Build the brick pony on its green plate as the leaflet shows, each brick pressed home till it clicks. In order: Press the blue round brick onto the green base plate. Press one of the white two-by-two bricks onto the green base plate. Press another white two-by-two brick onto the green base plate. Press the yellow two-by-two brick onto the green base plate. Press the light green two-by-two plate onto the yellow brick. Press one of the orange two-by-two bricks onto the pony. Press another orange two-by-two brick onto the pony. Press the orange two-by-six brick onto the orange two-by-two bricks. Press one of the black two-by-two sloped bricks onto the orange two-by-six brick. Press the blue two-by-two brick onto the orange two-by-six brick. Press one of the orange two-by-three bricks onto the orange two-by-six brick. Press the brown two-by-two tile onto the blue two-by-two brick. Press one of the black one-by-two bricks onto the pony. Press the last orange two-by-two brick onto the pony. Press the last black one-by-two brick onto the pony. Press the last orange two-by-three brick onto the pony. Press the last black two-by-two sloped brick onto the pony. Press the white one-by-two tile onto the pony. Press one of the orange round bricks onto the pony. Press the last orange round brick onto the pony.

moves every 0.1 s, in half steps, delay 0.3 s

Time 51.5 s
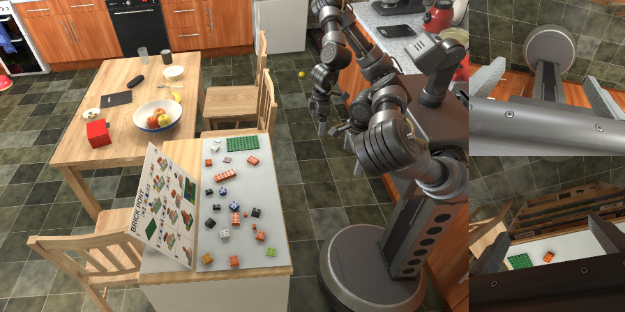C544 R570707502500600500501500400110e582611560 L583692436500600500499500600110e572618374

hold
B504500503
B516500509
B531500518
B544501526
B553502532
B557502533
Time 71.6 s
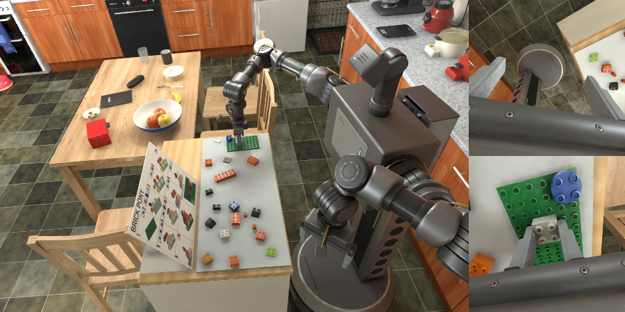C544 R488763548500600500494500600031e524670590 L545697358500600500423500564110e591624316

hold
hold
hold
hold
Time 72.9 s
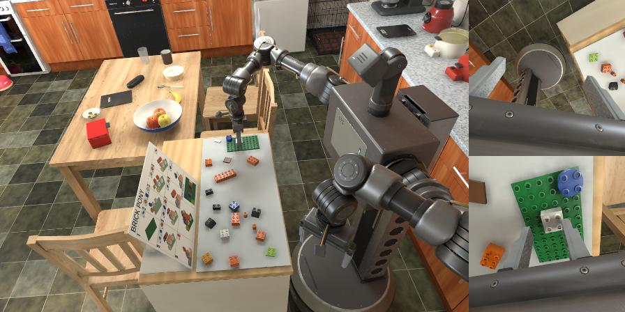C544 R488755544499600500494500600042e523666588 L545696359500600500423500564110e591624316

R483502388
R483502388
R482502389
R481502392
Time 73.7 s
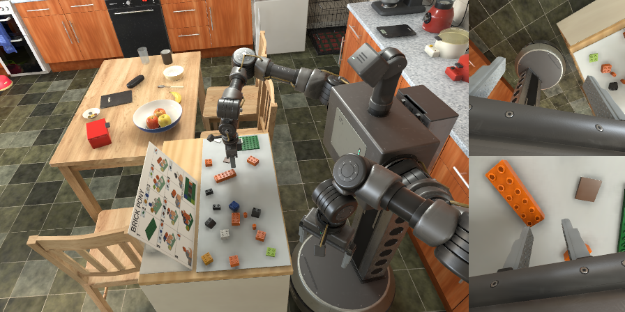C544 R481754503500600501494499600042e500662553 L545696359500600500423500564110e591624316

R490500447
R495500464
R498500481
hold
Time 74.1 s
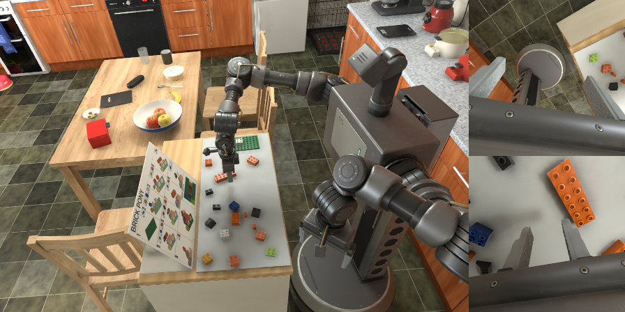C544 R478754481500600501494499600042e494662535 L545697358500600500423500564110e591624316

hold
R498500501
hold
hold
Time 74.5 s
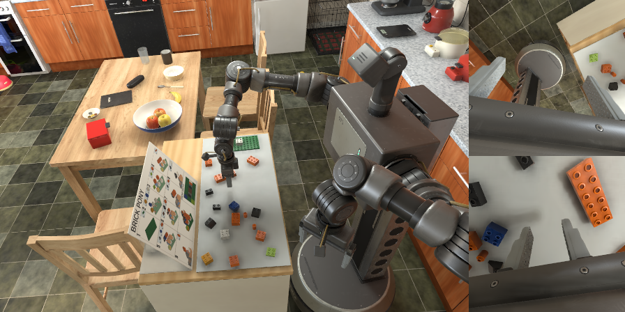C544 R477754476500600500494500600042e494663530 L545696359500600500423500564110e591624316

B500500504
B500500516
B500500528
B500500529
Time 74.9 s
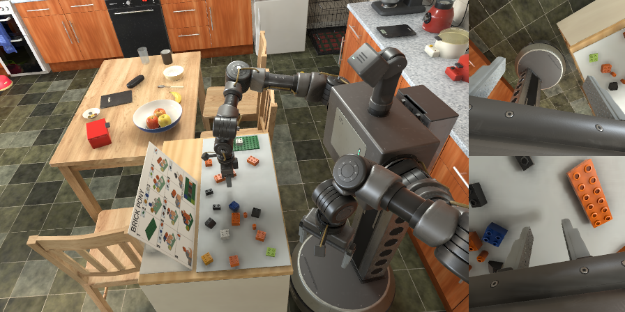C544 R477754476500600500494500600042e494663530 L545696359500600500423500564110e591624316

R502498496500500500500 B500500516
R501500502
hold
hold
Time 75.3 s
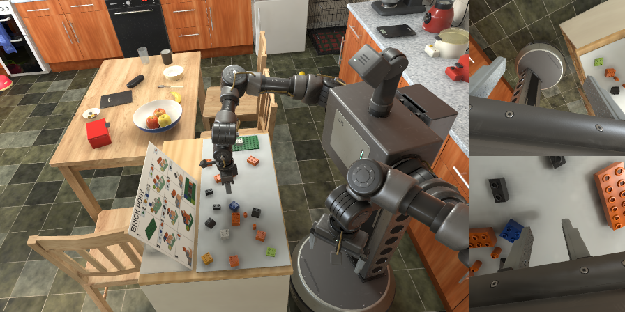C544 R476754467500600500488500599042e489663522 L551696354500600500419500559110e600624315

hold
hold
hold
hold
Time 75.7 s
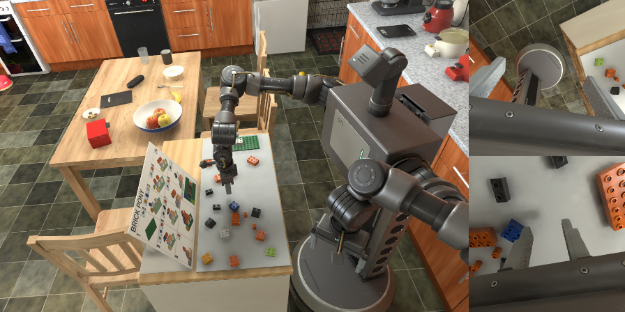C544 R476754467500600500487500599042e489663521 L552696354500600500419500559110e601624315

hold
hold
hold
R499498478e501490474
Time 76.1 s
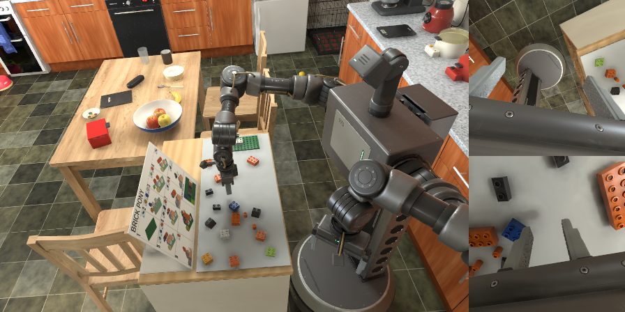C544 R476754466500600500487500599042e489663522 L552697354500600500419500559110e601624315

R496498455e503480450
R495496426e504486422
R492496409e506498408
R489496396
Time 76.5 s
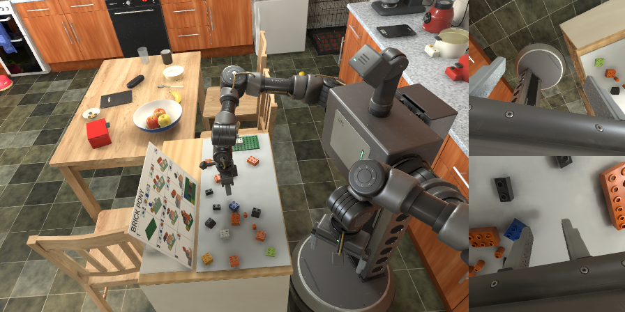C544 R476754464500600500487500599042e489662520 L552696354500600500419500559110e600624315

R491496394
R492498393
R492500399
R492504409
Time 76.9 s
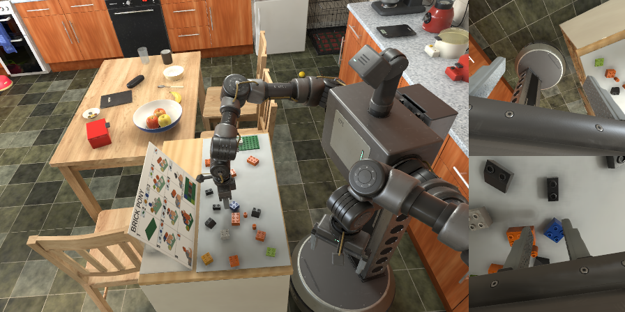C544 R474754445500600500487500599042e490661502 L552696354500600500419500559110e601624315

R492510423
R495518444
R497524462
R497522482
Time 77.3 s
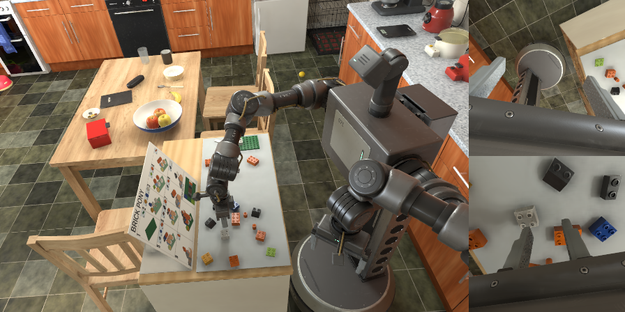C544 R472754427500600500487500599042e496664480 L552697354500600500419500559110e601624315

R499516496
R498508501
R498502501500502500500
hold
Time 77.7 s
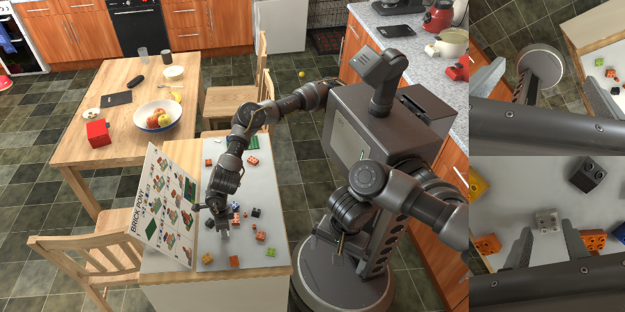C544 R472758418500600500487500599042e501669469 L552697354500600500419500559110e601624315

hold
hold
R502510503498498501500
R504520505
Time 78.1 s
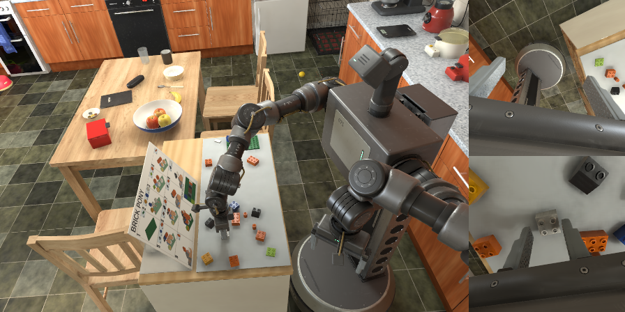C544 R472759418500600500488500599042e501670469 L552697354500600500419500559110e601624315

R504524505
R501522502
R500516500
R500510500
R500504500
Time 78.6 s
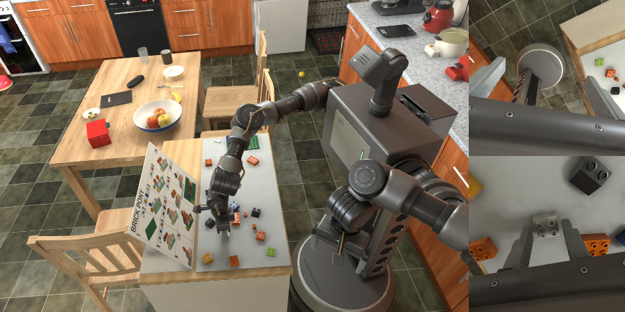C544 R472761419500600500487500599042e500671470 L552696354500600500419500559110e601624315

hold
hold
R500500500500500500460
hold
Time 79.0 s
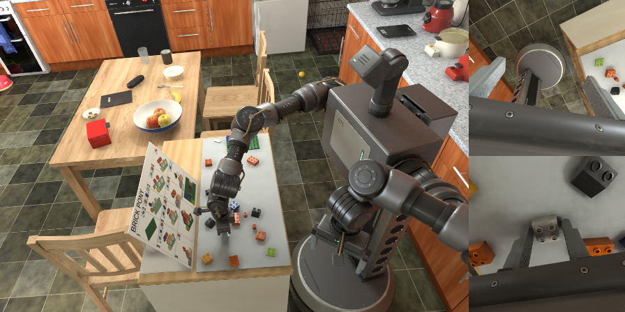C544 R472764419500600500487500599042e500673470 L552697354500600500419500559110e601624315

hold
hold
hold
hold
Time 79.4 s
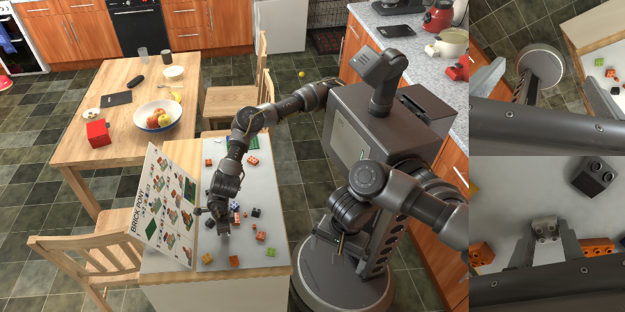C544 R472765419500600500487500599034e500673470 L552697354500600500419500559110e601624315

R502478503
R504458512
R508450534
R514458559
R519470586500502500500e466460595
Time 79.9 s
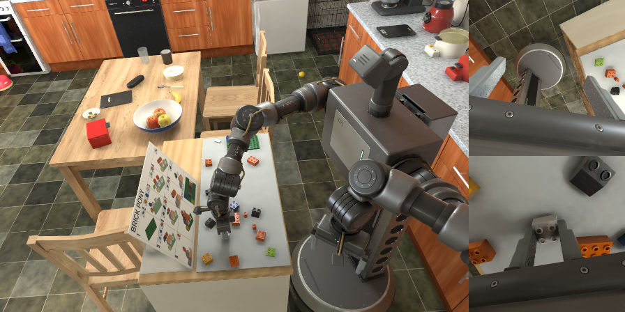C544 R472762419499600500487500599031e500672470 L552697354500600500419500559110e601624315

R525482604
R528492611500502497500
R528498611500502497500
R527500610
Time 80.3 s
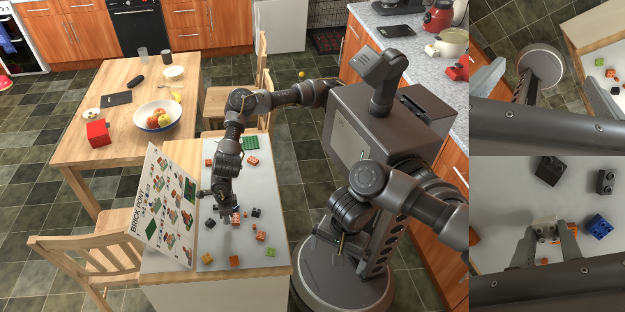C544 R475754432499600500488500599031e494664484 L552697354500600500419500559110e601624315

R527500610
R528500611502502499500
R529498613e506492605
R527498610500502500500e514490605
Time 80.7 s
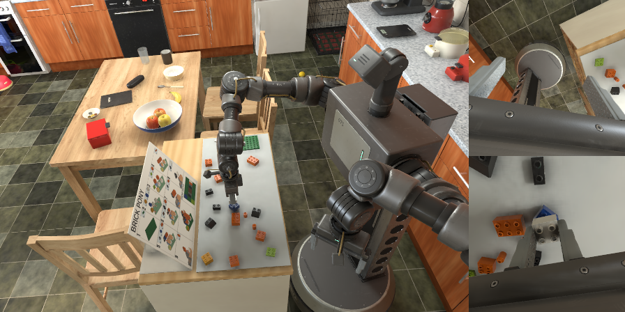C544 R481754455499600499489501599031e489661508 L552697354500600500419500559110e601624315

R527498610e520490607
R527500610502502499500
R527498612502502499500
R528500611
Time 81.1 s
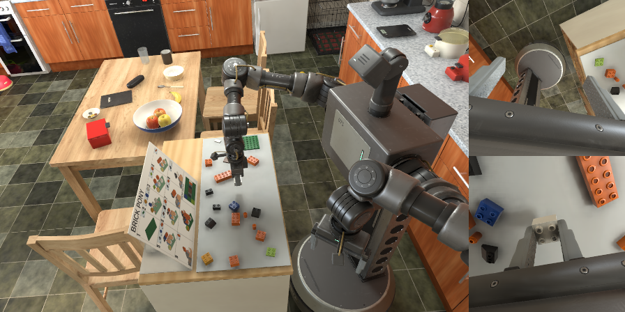C544 R487753478499600499490501599031e490660531 L552697354500600500419500559110e601624315

R528500611
R527498610500502500500
R527498610
R528500611502502499500e571512602
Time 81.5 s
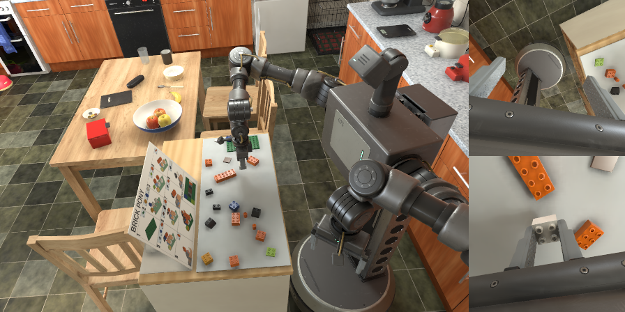C544 R492753498499600500491500600031e497660554 L552697354500600500419500559110e601624315

R527500610502502499500e579512598
R527500610e587518592
R526502605500502500500
R525510594
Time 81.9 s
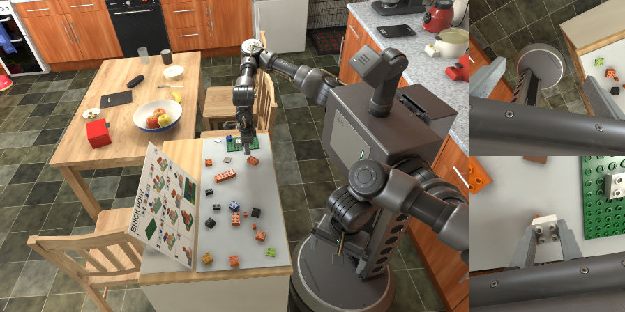C544 R497753521500600499492501600031e510663576 L552696354500600500419500559110e601624315

R520518580
R512530553
R505534526
R502530509
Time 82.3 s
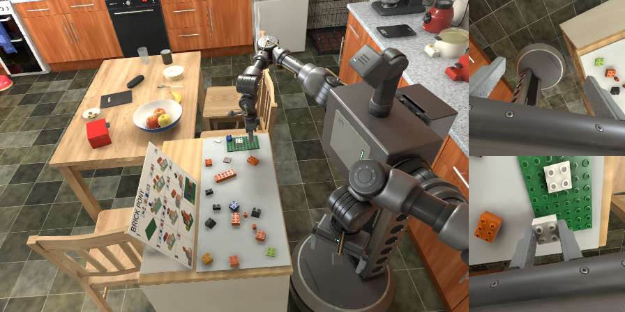C544 R503754542500600499493501600031e528668594 L552696354500600500419500559110e601624315

R501520502
hold
R500502500500502500500
hold
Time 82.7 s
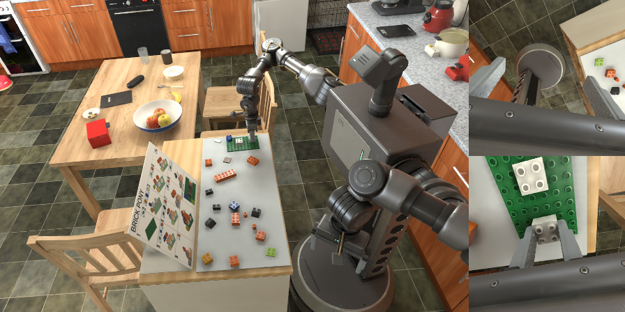C544 R504761549500600500493500600031e534673598 L552697354500600500419500559110e601624315

hold
hold
R499500496
R498500494
hold
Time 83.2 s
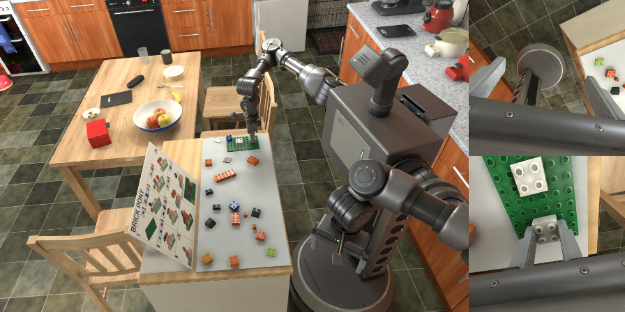C544 R504761550500600500494500600031e534673598 L552696354500600500419500559110e601624315

R499500498
R500504500
R500506500
R500510500
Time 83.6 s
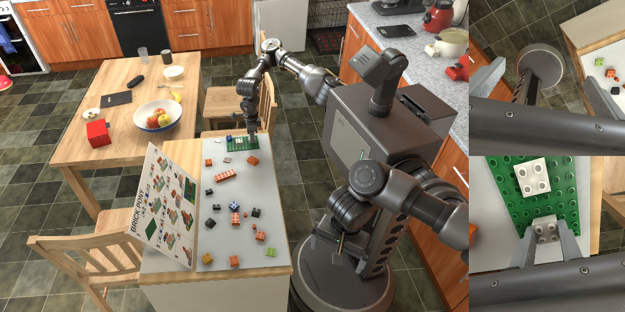C544 R504761549500600500494500600031e533673598 L552696354500600500419500559110e601624315

R500512500
R500516500
R500522500
R500518500
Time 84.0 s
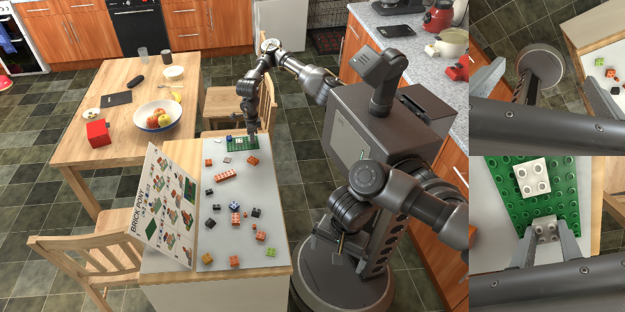C544 R504762549500600500494500600031e533673597 L552696354500600500419500559110e601624315

hold
hold
R500510500
R500502500499500498511
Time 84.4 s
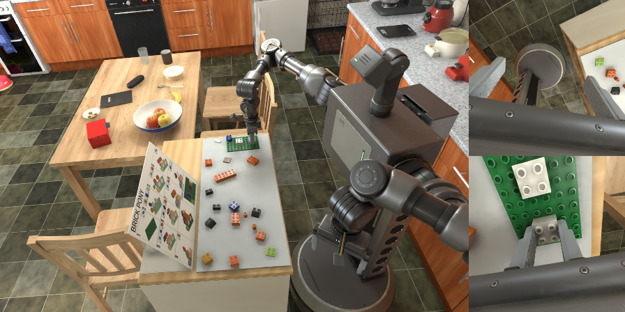C544 R504763549500600500494500600031e533674597 L552696354500600500419500559110e600624315

hold
R500500500
hold
R502498499
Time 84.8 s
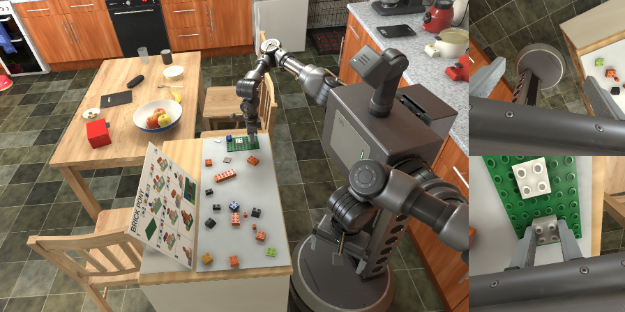C544 R504763549500600500494500600031e533674597 L552697354500600500419500559110e601624315

hold
hold
hold
R500480500
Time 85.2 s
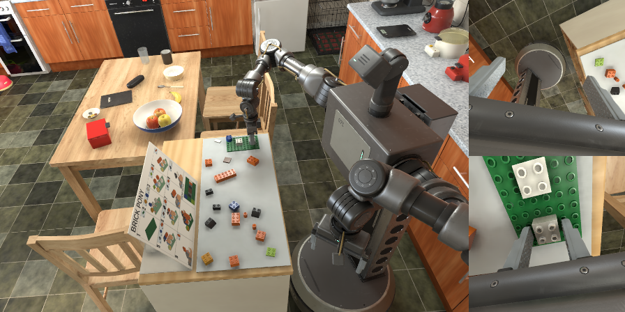C544 R504763549500600500494500600042e533674597 L552696354500600500419500559110e601624315

R500460497501502502500
R491454484501508502500
R481462464500516500500e465466474
R463474438500526500500
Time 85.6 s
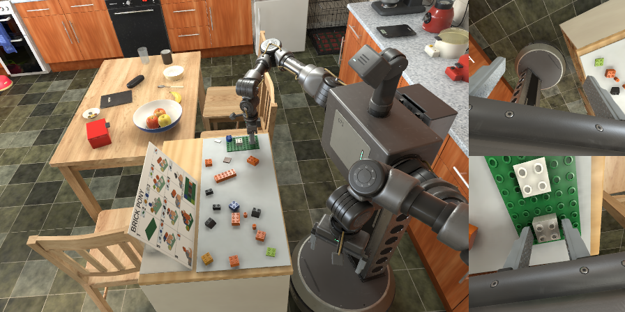C544 R504760549500600499494501600042e533673598 L552696354500600500419500559110e601624315

R452484419500532500500
R446494408499534498500
R442500403500536500500
R444502402500536500500
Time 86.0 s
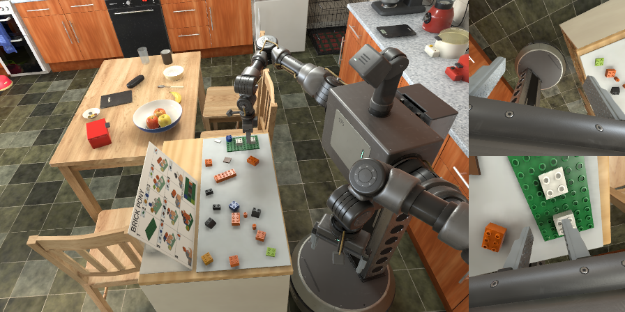C544 R499754540499600500508500600042e527667593 L552696354500600500419500559110e600624315

R445502404500536500500
R444502405498536501500e438488404
R444502405498536501500
R445502406498536501500
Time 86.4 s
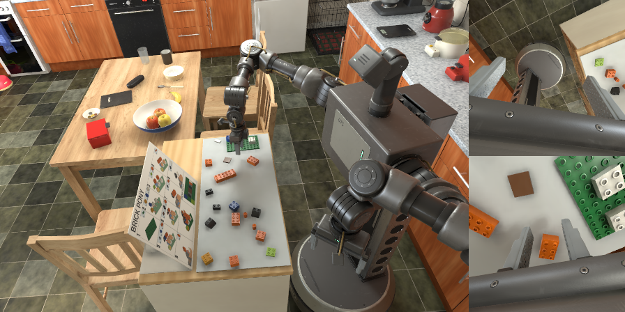C544 R487753520500600500532500595042e509663575 L552696354500600500419500559110e600624315

R448502411500534500500
R456502425500528500500
R463500438498522501500
R474500455498518501500
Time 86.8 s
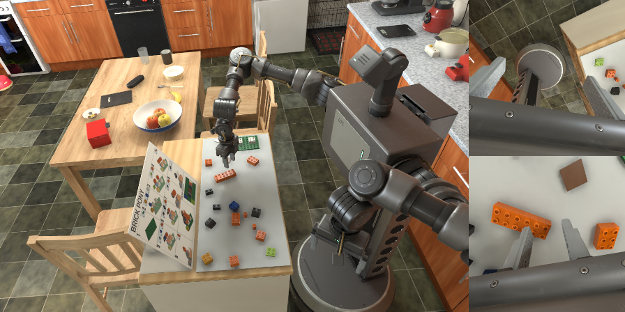C544 R477754503500600500553500585042e497661555 L552696354500600500419500559110e600624315

R482500469500512500500
R491500484500506500500
hold
R500500500
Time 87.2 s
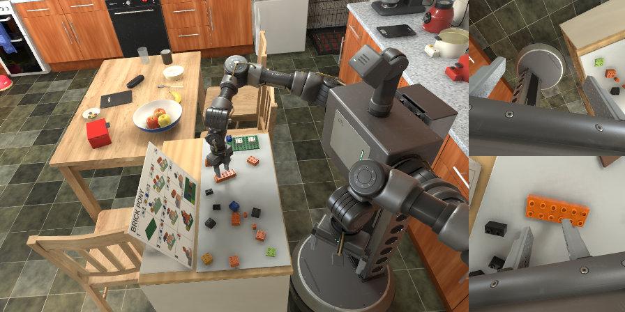C544 R469754489500600500568500573042e492663541 L552697354500600500419500559110e601624315

hold
hold
B500500504
B500500517
B500500535
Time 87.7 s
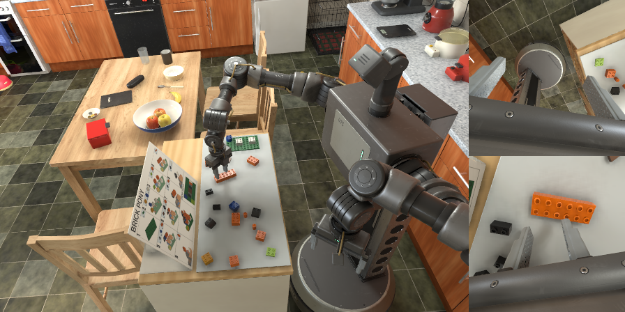C544 R468754487500600500569500572042e491663539 L552696354500600500419500559110e601624315

R502498496 L503500498 B500500551
R502498493 B500500561
L505500496 B500500565
B500500563
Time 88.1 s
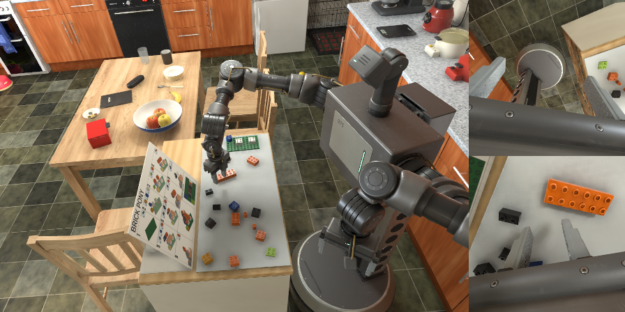C544 R466754478500600499564500577042e488663533 L559696350501600500415501553110e607624314

L501500502 B500500554
B500500541
B500500524
R498500504 L497498502
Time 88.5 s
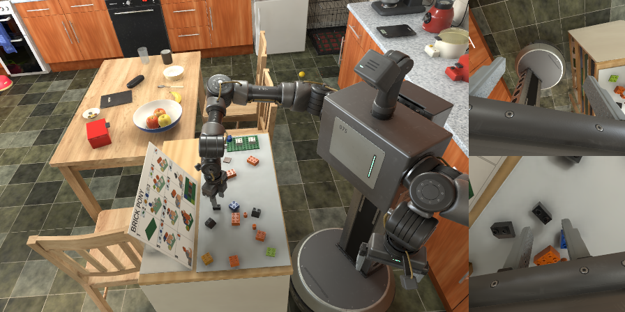C544 R466754448500600500548500588042e476663507 L581697341500600500407500536110e635624315

L494498502
hold
L498500501
hold
